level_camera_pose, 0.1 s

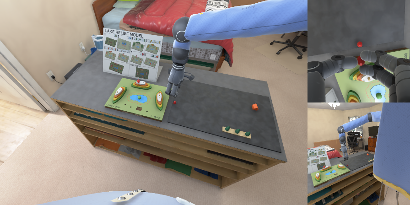R 118 619 570, 0 100 0, -52 0 -85, 3, tips 0 -14 158, 15 12 160, -15 12 160. Base. Camera 718, 0 78 62, 100 0 0
R530655392500600500448500415003t500500500i500500500m500500500 B500500500

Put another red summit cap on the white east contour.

R516656395499600500448500414000t500502499i500499500m500499499
